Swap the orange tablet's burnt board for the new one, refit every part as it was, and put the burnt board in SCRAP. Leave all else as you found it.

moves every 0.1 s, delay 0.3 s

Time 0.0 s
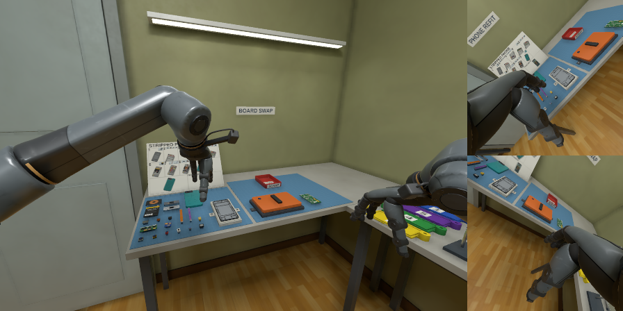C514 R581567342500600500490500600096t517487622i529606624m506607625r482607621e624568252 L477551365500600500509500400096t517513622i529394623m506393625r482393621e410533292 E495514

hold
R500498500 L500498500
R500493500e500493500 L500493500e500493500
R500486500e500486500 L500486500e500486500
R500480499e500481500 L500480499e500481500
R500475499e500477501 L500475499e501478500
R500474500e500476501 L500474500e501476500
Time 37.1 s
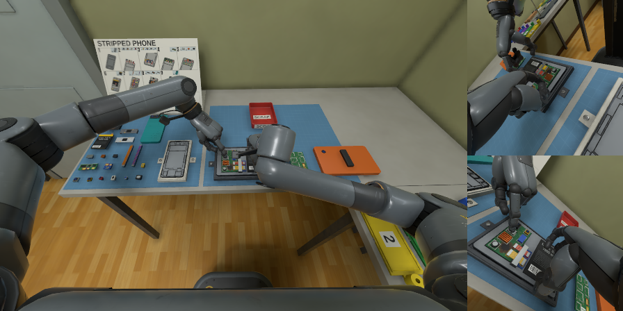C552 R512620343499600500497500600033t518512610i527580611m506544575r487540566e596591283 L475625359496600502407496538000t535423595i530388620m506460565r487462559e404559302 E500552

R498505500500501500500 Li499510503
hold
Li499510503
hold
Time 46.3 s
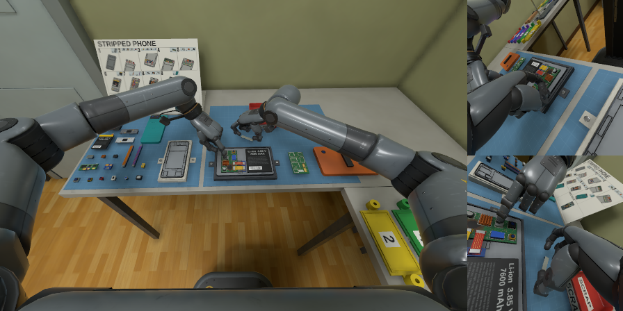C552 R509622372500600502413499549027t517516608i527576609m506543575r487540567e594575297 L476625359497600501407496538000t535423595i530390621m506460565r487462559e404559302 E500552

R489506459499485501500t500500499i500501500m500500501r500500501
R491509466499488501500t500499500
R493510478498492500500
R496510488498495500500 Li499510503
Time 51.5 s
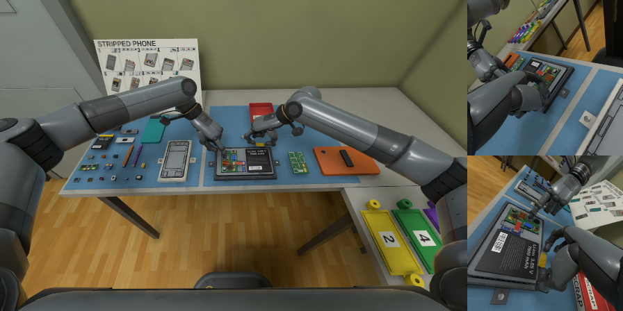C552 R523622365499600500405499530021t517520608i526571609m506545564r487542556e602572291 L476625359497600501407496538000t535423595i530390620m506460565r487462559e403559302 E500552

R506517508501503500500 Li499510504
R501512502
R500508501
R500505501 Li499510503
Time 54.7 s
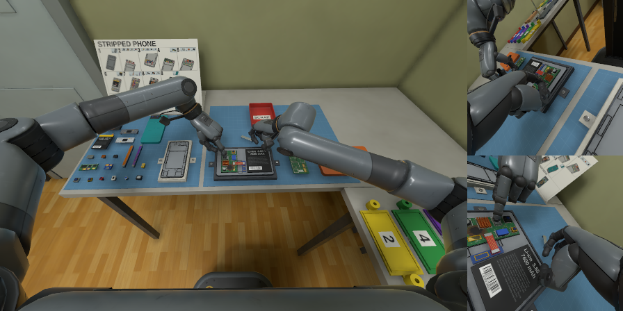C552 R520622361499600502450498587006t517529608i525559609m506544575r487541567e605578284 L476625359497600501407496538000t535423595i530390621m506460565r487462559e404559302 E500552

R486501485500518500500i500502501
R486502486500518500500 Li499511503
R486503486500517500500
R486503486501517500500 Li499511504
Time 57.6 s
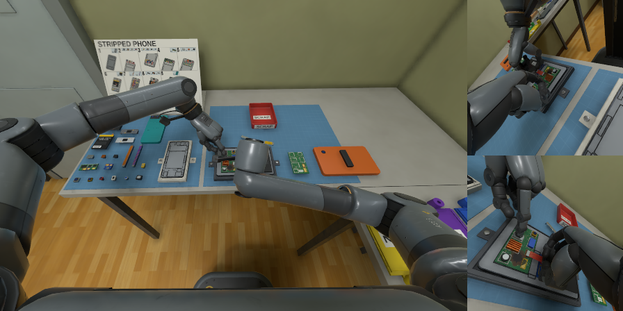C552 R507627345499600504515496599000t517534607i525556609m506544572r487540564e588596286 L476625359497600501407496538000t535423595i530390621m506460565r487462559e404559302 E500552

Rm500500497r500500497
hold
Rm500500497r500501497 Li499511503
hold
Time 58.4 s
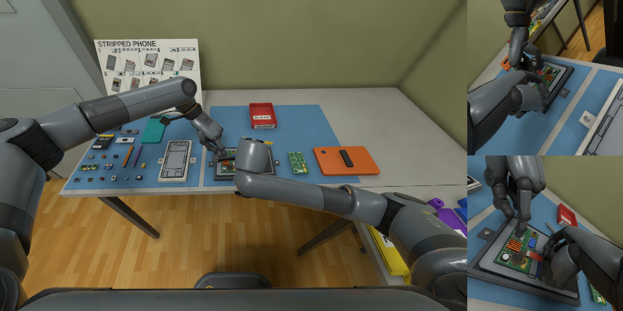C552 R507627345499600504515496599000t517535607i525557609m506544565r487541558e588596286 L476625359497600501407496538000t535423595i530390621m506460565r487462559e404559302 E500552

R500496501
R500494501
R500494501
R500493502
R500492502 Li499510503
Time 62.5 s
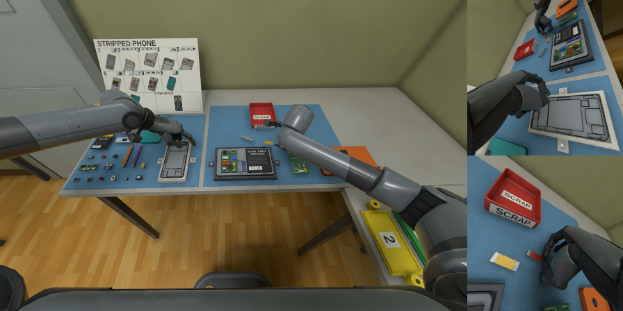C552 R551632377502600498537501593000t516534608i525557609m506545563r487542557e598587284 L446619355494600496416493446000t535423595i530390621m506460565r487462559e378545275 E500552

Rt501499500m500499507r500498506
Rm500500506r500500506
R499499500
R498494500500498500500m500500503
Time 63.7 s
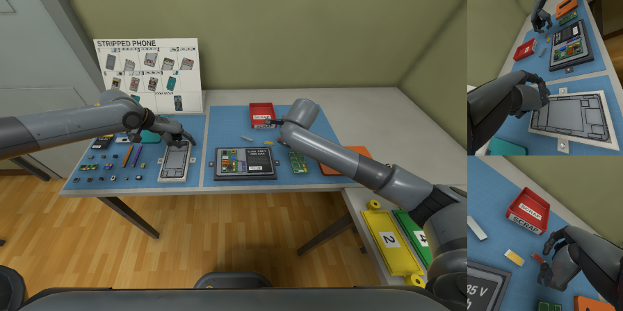C552 R545625375502600499516501599007t517530608i525563609m506543575r487540566e601584283 L446619355494600496416493446000t535423595i530390621m506460565r487462559e378545275 E500552

R478496491500482501500
R477497490500481501500
R477497490500481501500
R477497490500481501500
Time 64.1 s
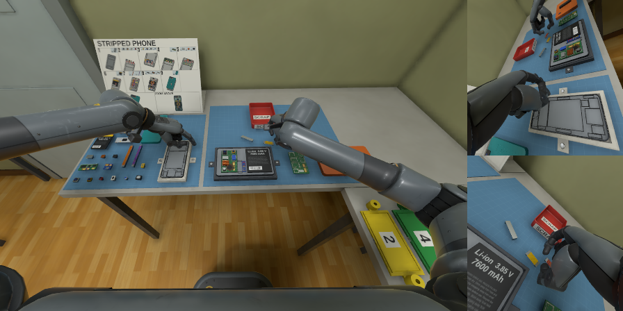C552 R535622371502600500487500599008t517529608i525563609m506543575r487540566e603582283 L446619355494600496416493446000t535423595i530390621m506460565r487462559e378545275 E500552

R477497490500481501500
R477498490500481501500
R477499490500482501500
R477499491500482501500
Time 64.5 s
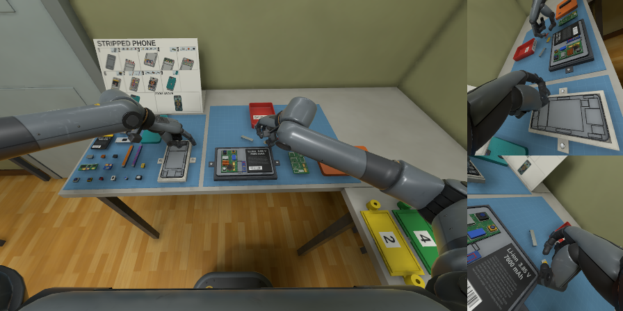C552 R526621367501600500463500593008t517529608i525563609m506543575r487540566e603581284 L446619355494600496416493446000t535423595i530390621m506460565r487462559e378545275 E500552

R477499491500481501500
R477500490500481501500
R477500490500481501500
R477500490500481501500
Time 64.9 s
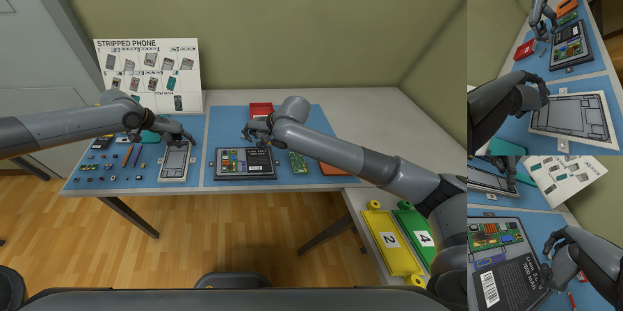C552 R515620362500600501436499577008t517529608i525563609m506543575r487540566e601579287 L446619355494600496416493446000t535423595i530390621m506460565r487462559e378545275 E500552

R477500490500482501500
R477501491500482501500
R477502491500481501500
R478503491500482501500
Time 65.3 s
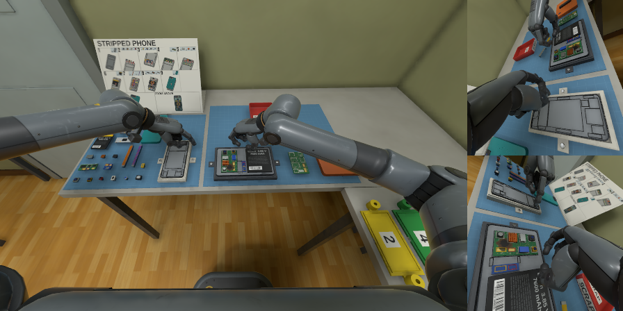C552 R504621358498600501416498555008t517529608i525563609m506543575r487540566e598578291 L446619355494600496416493446000t535423595i530390621m506460565r487462559e378545275 E500552

R480504491500483501500
R484506493500486500500
R490508495500490500500
R495506498
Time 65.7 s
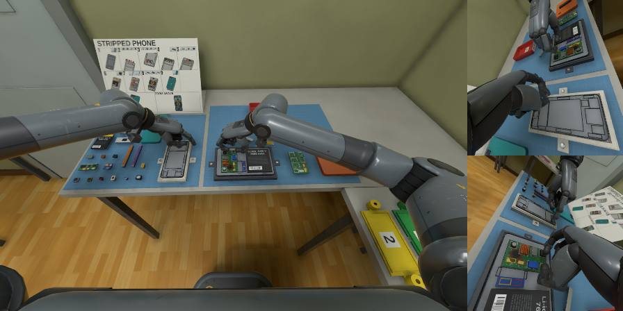C552 R496621354497600501405497532008t517529608i525563609m506543575r487540566e592578296 L446619355494600496416493446000t535423595i530390621m506460565r487462559e378545275 E500552

hold
hold
hold
hold
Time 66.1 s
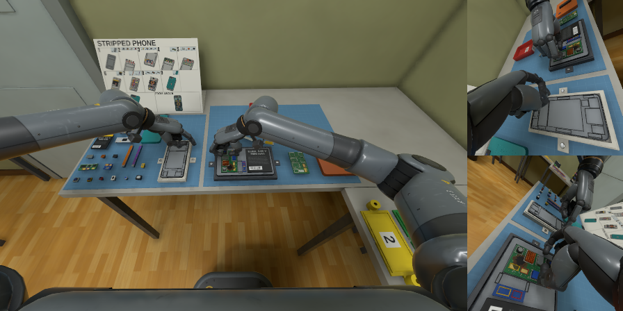C552 R489624351497600500401497514008t517529608i525563609m506543575r487540566e588579298 L446619355494600496416493446000t535423595i530390621m506460565r487462559e378545274 E500552

hold
R501499499
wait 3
R498503500499499500500
R497506500
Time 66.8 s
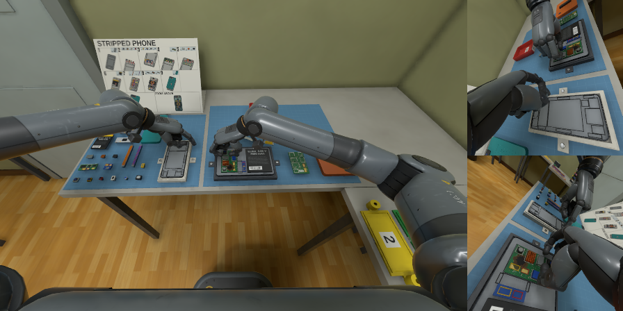C552 R490624351497600500401497515008t517529608i525563609m506543575r487540566e588579298 L446619355494600496416493446000t535423595i530390621m506460565r487462559e378545275 E500552

R498506500
R500505500
R500503499
hold
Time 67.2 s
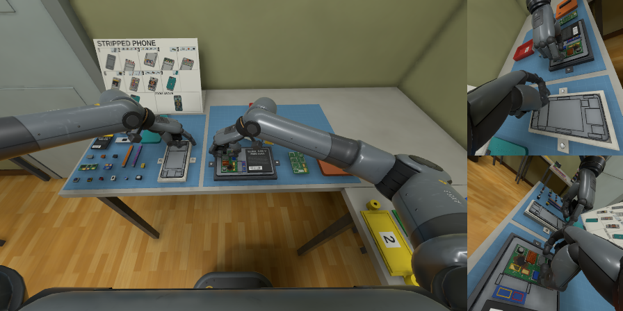C552 R489626351497600499401497514008t517529608i525563609m506543575r487540566e587579298 L446619355494600496416493446000t535423595i530390621m506460565r487462559e378545275 E500552

hold
Rt500502501i500497500
Rt500505501i499495500
Rt500504500i499495500
Rt500499500
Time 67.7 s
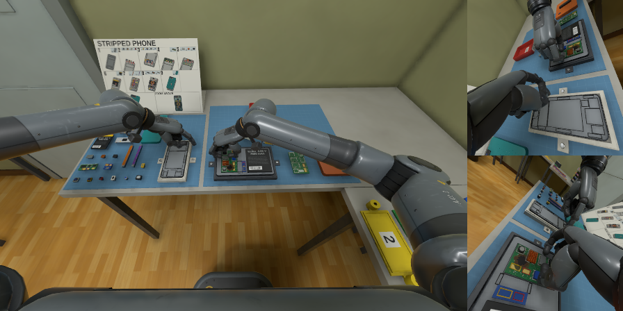C552 R489626351497600499401497514007t517529607i525563609m506543575r487540566e587580298 L446619355494600496416493446000t535423595i530390621m506460565r487462559e378545275 E500552

Rt501504498i500495497m500500499r500500499
Rt502509495i500491494m500500497r500500497
Rt502514494i499487492
Rm500500497r500500497
Rt503515494i499486492m500500497r500500497
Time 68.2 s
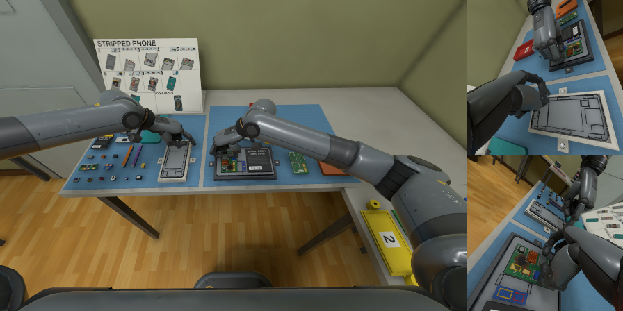C552 R489626351497600499401497514005t517530608i525560610m506543575r487540566e587580298 L446619355494600496416493446000t535423595i530390621m506460565r487462559e378545275 E500552

Rm500500497r500500497
Rm500500497r500500497
hold
R500500500m500500497r500501497
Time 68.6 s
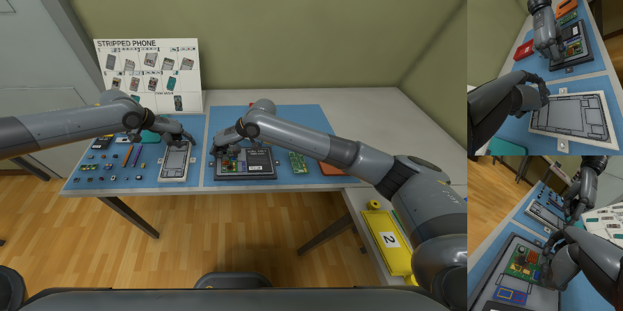C552 R489626351497600499401497514005t517530608i525560609m506543571r487540563e587580298 L446619355494600496416493446000t535423595i530390621m506460565r487462559e378545275 E500552

R500498500
R500495500m500500497
R500492500m500501498r500501499e502493502
R500490500
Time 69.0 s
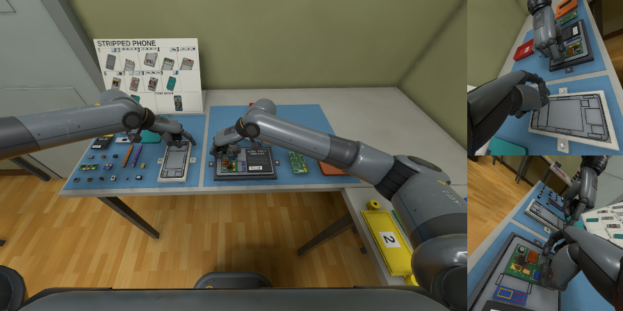C552 R489626351497600499401497514005t517530608i525560610m506543568r487540559e587580298 L446619355494600496416493446000t535423595i530390621m506460565r487462559e378545275 E500552

R501490500
R501493500
R500497500
hold
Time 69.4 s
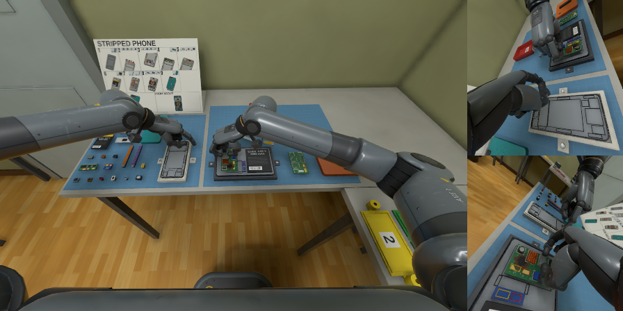C552 R489624351497600499401497514005t517530608i525560610m506544564r487542557e587578299 L446619355494600496416493446000t535423595i530390621m506460565r487462559e378545275 E500552

hold
hold
R499495506500504500500
R497491512500509500500
R496491519500513499500
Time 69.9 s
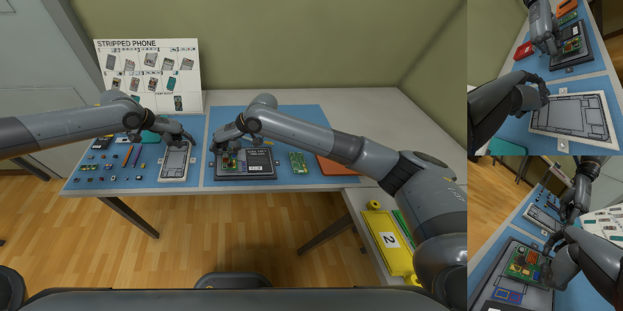C552 R489622351497600499401497514005t517530608i525560610m506544564r487542557e588577299 L446620355494600496416493446000t535423595i530390621m506460565r487462559e378545275 E500552

R495494525500516499500
R494497528500517499500
R494498528500517499500
R495500528500518499500
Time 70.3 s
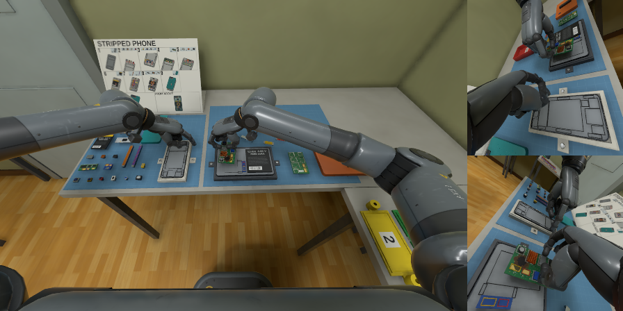C552 R488619357498600499404498528005t517530608i525560610m506544564r487542557e586576301 L446620355494600496416493446000t535423595i530390621m506460565r487462559e378545275 E500552

R495501529500518499500
R494502528500518499500
R494503528500517499500
R494505528501517499500
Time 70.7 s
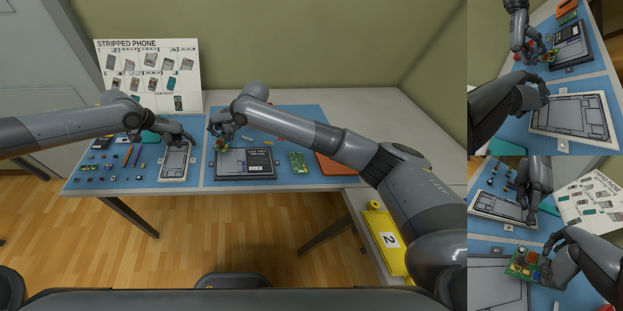C552 R485619370499600499415500553005t517530608i525560610m506544564r487542557e579576304 L446620355494600496416493446000t535423595i530390621m506460565r487462559e378545275 E500552

R495508527501517499500
R496512523501517499500
R497516517500515500500
R498517510500510500500
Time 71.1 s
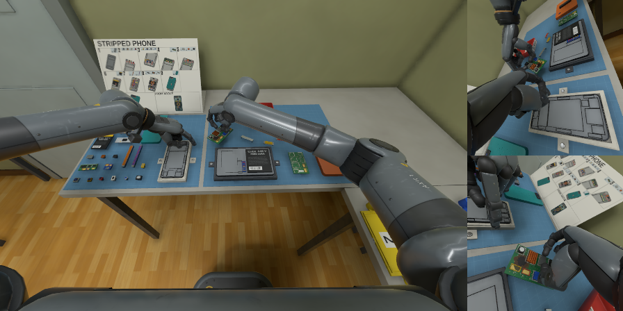C552 R483620381500600498429501571005t517530608i525560610m506544564r487542557e570576307 L446620355494600496416493446000t535423595i530390621m506460565r487462559e378545275 E500552

R499516504
R500513500
R501509499
R500507499
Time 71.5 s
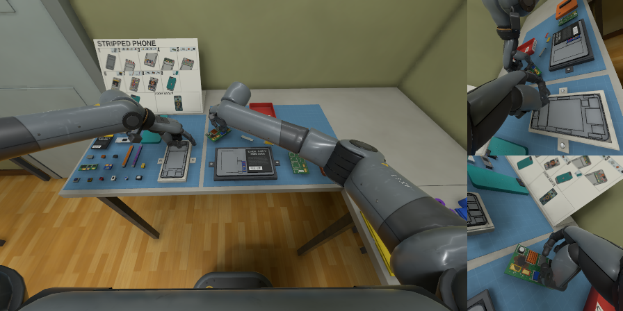C552 R481626389500600498446502584005t517530608i525560610m506544564r487542557e561578308 L446620355494600496416493446000t535423595i530390621m506460565r487462559e378545274 E500552

R500506500
hold
R500503499
hold
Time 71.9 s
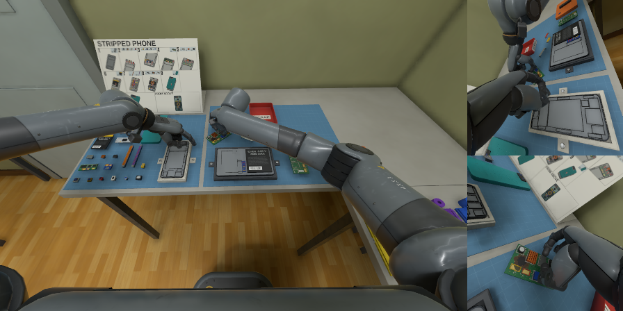C552 R481631389500600498446501584005t517530608i525560610m506544564r487542557e560580307 L446620355494600496416493446000t535423595i530390621m506460565r487462559e378545275 E500552

hold
hold
R500502500
R500501500t502510495i499490495r500501500
Rt501504498i500497498r500501500
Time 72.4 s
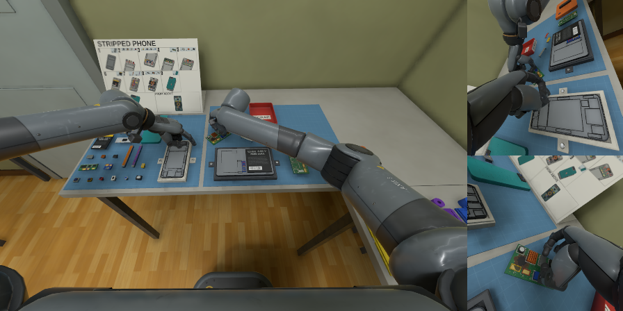C552 R481631389500600499446501584005t517530608i525560610m506544564r487542557e560580307 L446620355494600496416493446000t535423595i530390621m506460565r487462559e378545275 E500552

Rt500499500i500501500r500499500
Rt500499500i500502500r500499500
Rt500498500i500503500
Rt500497500i500503500
Rt500495500i500503500
Rt500495500
R501499499t500496501
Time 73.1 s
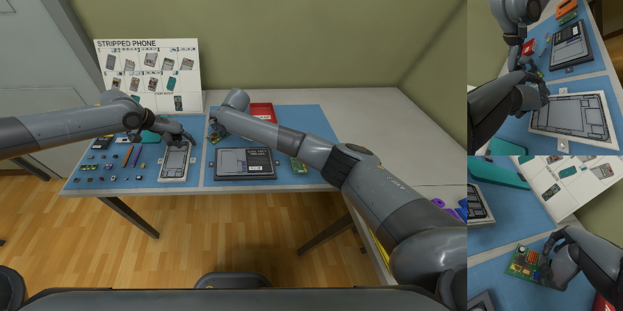C552 R481631389500600498446501584007t517530608i525562609m506544564r487542557e560580307 L446620355494600496416493446000t535423595i530390621m506460565r487462559e378545275 E500552

R502495499t500497501i500501500
R504489498500499500500t500495500i500505500m500500503r500499502e508494502
R512485494500495500500t501492500i501510500m500500506r500499505e519493500
R523483489500491500500t500489503i501514502m500500506r500500506e531494496
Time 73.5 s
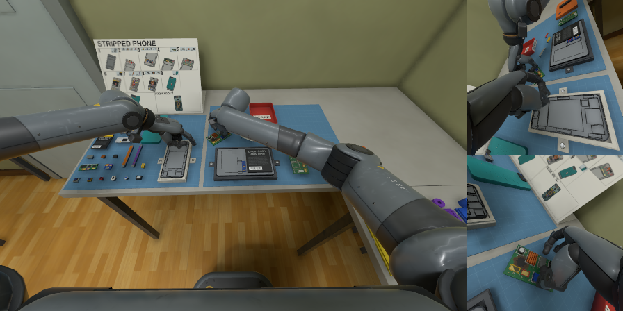C552 R481631389500600498446501584013t517525608i526565609m506544564r487542557e560580307 L446620355494600496416493446000t535423595i530390621m506460565r487462559e378545275 E500552

R534486483500488501500t500489506i501513506m500500506r500499506e542496490
R542488478500486501500t500494504m500500505r500499505
R545492476500485500500t500497503
R546494476499485500500t500499501
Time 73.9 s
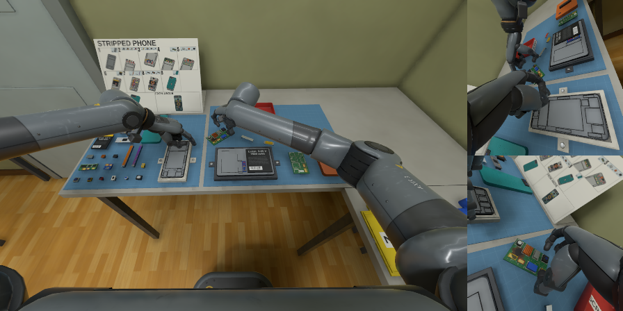C552 R488624385500600499439501579030t517514610i527577611m506544570r487541562e569578307 L446619355495600496416493446000t535423595i530390621m506460565r487462559e378545274 E500552

R546496476499485501500
R546498476499484501500
R546499476499484500500
R547500476499485500500
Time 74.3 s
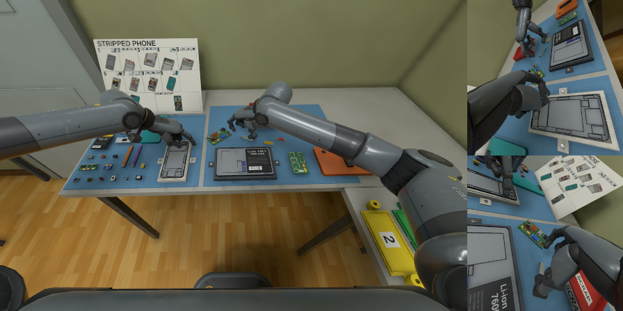C552 R505621377500600500425500566037t517510614i527583615m506544574r487540566e589576299 L446619355494600496416493446000t535423595i530390621m506460565r487462559e378545275 E500552

R547502476500485500500
R546503476500485500500
R546505476499485501500
R545507477499485501500e518487477
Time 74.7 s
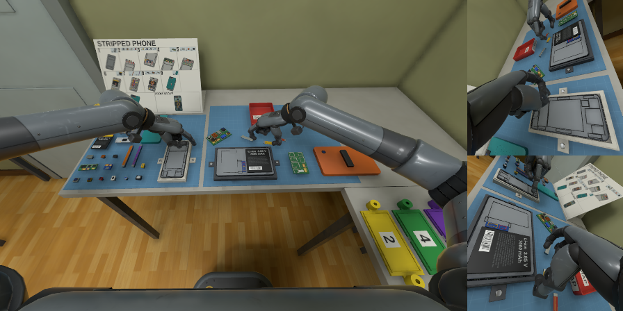C552 R528621365499600500410500544037t517510614i527583615m506544574r487540566e604572288 L446619355494600496416493446000t535423595i530390621m506460565r487462559e378545275 E500552

R540509479499486500500
R533512483499488500500
R522513489499492500500
R511512495499496500500
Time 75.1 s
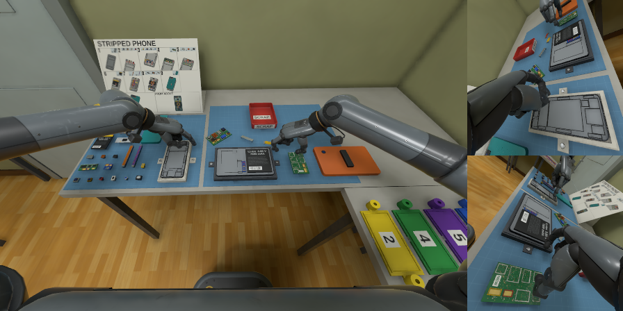C552 R547623355499600500403499523037t517510614i527583615m506544574r487540566e614567276 L446620355494600496416493446000t535423595i530390621m506460565r487462559e378545275 E500552

R504507498
R501503499
hold
hold
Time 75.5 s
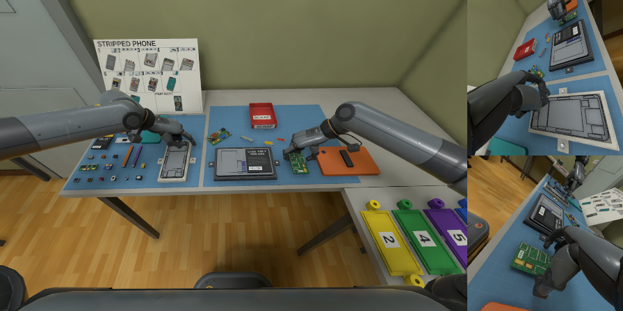C552 R555628351498600499401498513037t517510614i527583615m506544574r487540566e617566272 L446620355494600496416493446000t535423595i530390621m506460565r487462559e378545275 E500552

R500503500501499500500
R500506500
R500506500
R500504500
R500502500
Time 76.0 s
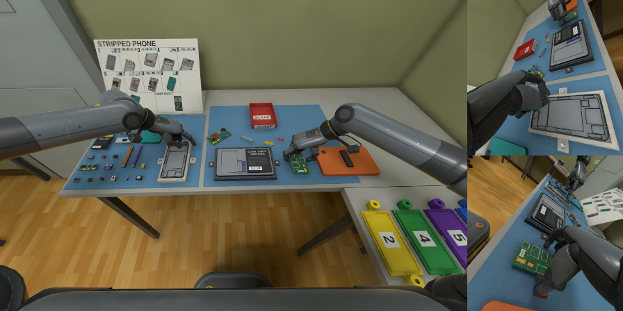C552 R555629351499600500401499512037t517510614i527583615m506544574r487540566e617567272 L446620355494600496416493446000t535423595i530390621m506460565r487462559e378545275 E500552

hold
Rt501503496i500497496
Rt501505494i500495494
Rt500505495i500495495
Rt500502501i500498501
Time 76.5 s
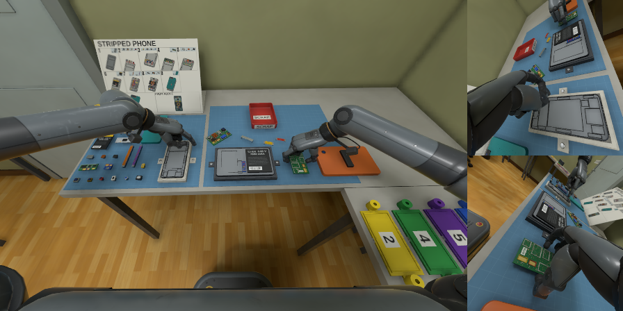C552 R555631351499600500401499512037t517510614i527583615m506544574r487540566e616568272 L446620355494600496416493446000t535423595i530390621m506460565r487462559e378545275 E500552

Rt500505503i500494502m500500498r500501498
Rt500509502i499489501m500500497r500500497
Rt501510500i499489499m500500497r500500497
Rt501510498i499490497m500500497r500500497
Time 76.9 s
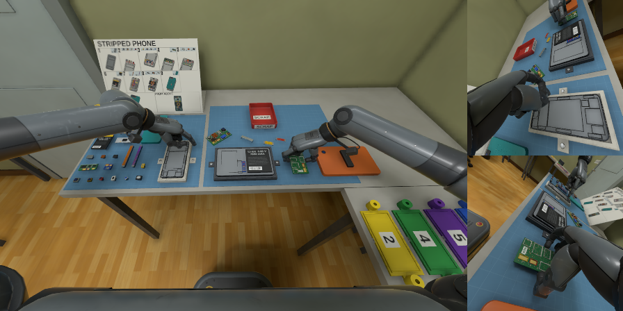C552 R555631351498600500401499512033t517513610i527581611m506544574r487540566e616568272 L446620355494600496416493446000t535423595i530390621m506460565r487462559e378545275 E500552

Rt501508499i499493498m500500497r500500497
Rt501504499i500497499m500500497r500500497
Rt501501500i500499500m500500497r500501498
hold
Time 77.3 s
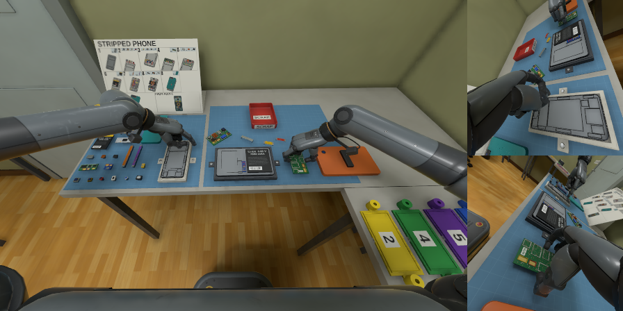C552 R555631351498600500401498512030t517514612i527578613m506544571r487540563e616568272 L446620355494600496416493446000t535423595i530390621m506460565r487462559e378545275 E500552

R500501500m500500501r500501501
R500499500
R500496500t501502499i500498499
R500493500
R500490500t500503499
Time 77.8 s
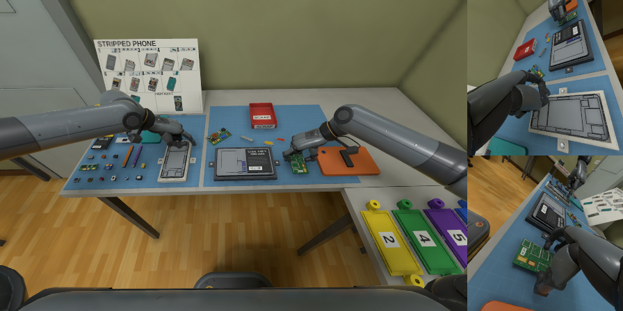C552 R555630351499600500401499512030t517515611i527578612m506544568r487541560e616568272 L446620355494600496416493446000t535423595i530390621m506460565r487462559e378545275 E500552

R500490500i500497499
R500494500t500504500i500496499m500500499r500500499
Rt501505499i500495498
Rt501506499i500494498m500500498
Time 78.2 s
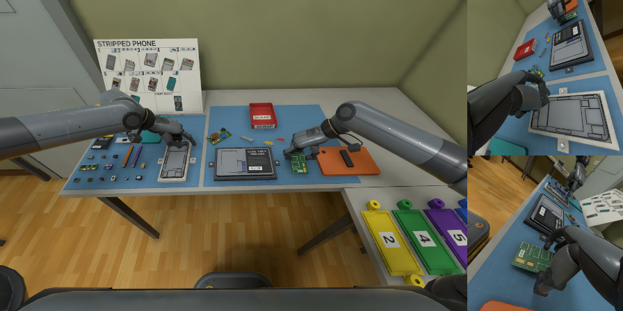C552 R555627351499600500401499512030t517515611i527578612m506544569r487542561e617566272 L446620355494600496416493446000t535423595i530390621m506460565r487462559e378545275 E500552

Rt501507499m500500498r500500499
Ri500493498m500500498r500500498
R500504499t501508498i500492498m500500498r500501498
R500507499t501509498r500501498
R500508500m500500498
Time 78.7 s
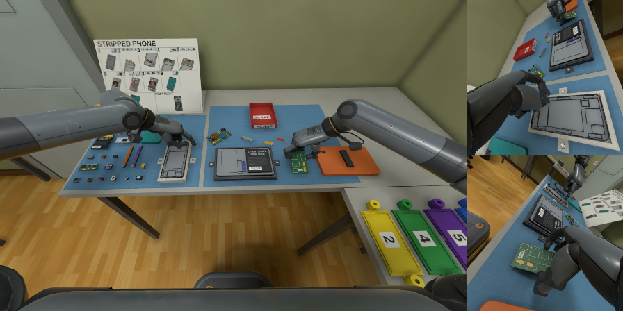C552 R555626351499600500401499512030t517515611i527578612m506544566r487542559e617566272 L446620355494600496416493446000t535423595i530390621m506460565r487462559e378545275 E500552

R500506500
R500505500
R500504500t501506499i500493498
Rt500502500i500498500
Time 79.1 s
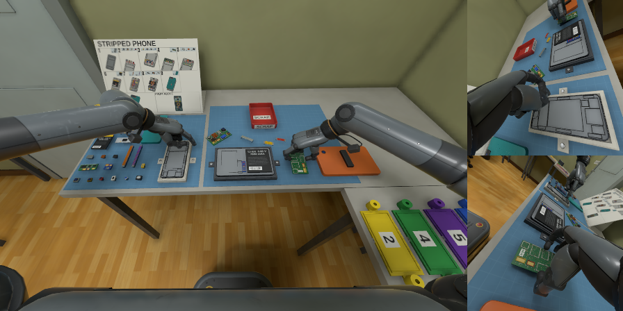C552 R555629351499600500401499512030t517515611i527578612m506544564r486543557e617567272 L446620355494600496416493446000t535423595i530390621m506460565r487462559e378545275 E500552

R500501499t500500501i500500501
R500501498t500499502i500501502
R500501496
R501501495i500501501
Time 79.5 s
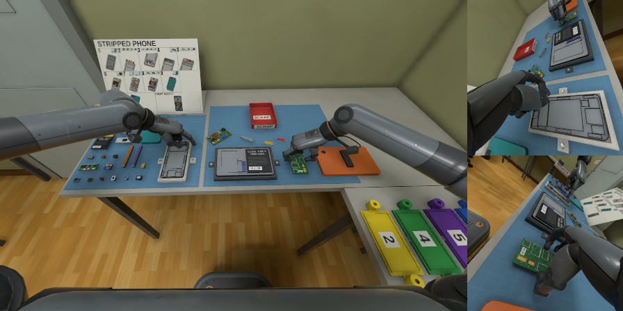C552 R555630351499600500401499512030t517515611i527578612m506544564r486543557e616568272 L446620355494600496416493446000t535423595i530390621m506460565r487462559e378545275 E500552

R501500496
R500500497
hold
Rt501500501
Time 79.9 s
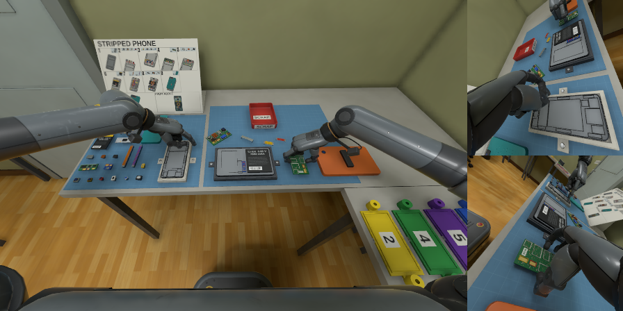C552 R555630349499600500401499512032t517514612i527579614m506544564r486543557e617567271 L446620355494600496416493446000t535423595i530390621m506460565r487462559e378545275 E500552

Ri500500501
hold
R500499499
R500499497500501499500
R500501497
R501503499t500500499
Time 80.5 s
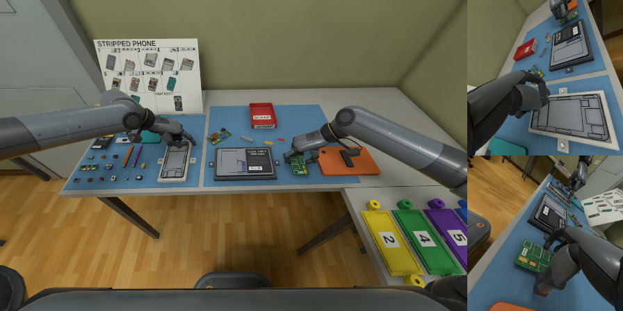C552 R555630349499600500401499512032t517513613i527580614m506544564r486543557e617567270 L446620355494600496416493446000t535423595i530390621m506460565r487462559e378545275 E500552

Ri500500499
hold
Rm500499511r500498509
Rt500503500i500497500m500499510r500498508
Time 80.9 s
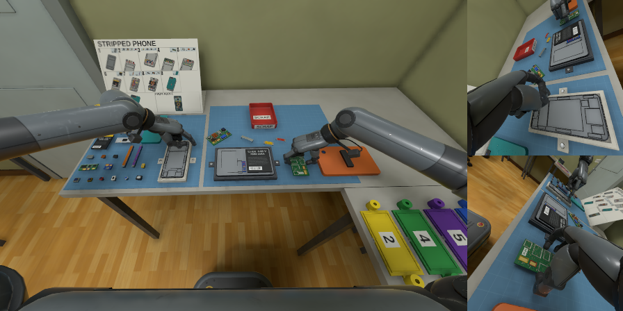C552 R555630348499600500401499513032t517513613i527580614m506544564r486543557e618566270 L446620355494600496416493446000t535423595i530390621m506460565r487462559e378545275 E500552

Rm500500505r500499504
Rt500503499
R500501500m500500498r500500498
hold
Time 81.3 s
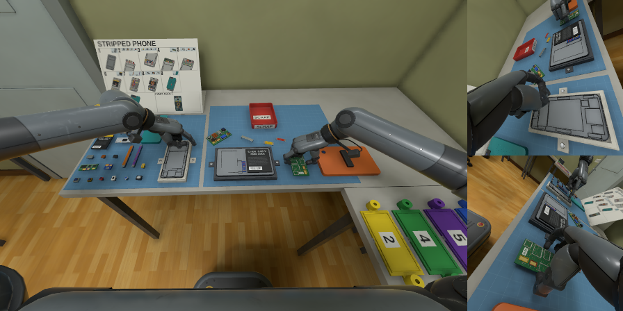C552 R555630348499600500401499513031t517513612i527580613m506543572r487541564e618567270 L446620355494600496416493446000t535423595i530390621m506460565r487462559e378545275 E500552

Ri500497499m500500499
hold
R500499500
R500497500m500500499
R500495500
R500493500t500502499
R500491500t500503499i500497499r500500499
